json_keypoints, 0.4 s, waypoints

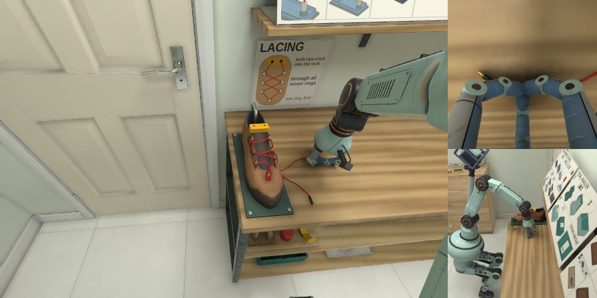R 480 -128 827, 15 0 -99, 56 82 8, 0, tips 0 -5 134, 7 4 134, -7 5 134. Base. Head -5 46. Camera 91 203 1305, 70 -6 -72, -8 -100 0
{"arm": {"points": [462.4, -127.5, 946.0, 474.7, -136.0, 826.5, 485.9, -119.5, 828.1], "thumb": [0.0, -5.4, 133.7], "index": [7.1, 3.8, 134.5], "middle": [-6.8, 4.5, 134.4]}, "base": [0.0, 0.0, 0.000], "head": [-0.082, 0.799]}

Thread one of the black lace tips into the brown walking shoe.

{"arm": {"points": [462.4, -127.5, 945.9, 469.7, -143.3, 825.7, 490.8, -112.2, 828.8], "thumb": [0.0, -16.3, 132.7], "index": [14.6, 8.9, 132.2], "middle": [-15.2, 8.5, 132.2]}, "base": [0.1, 0.0, 0.000], "head": [-0.085, 0.799]}
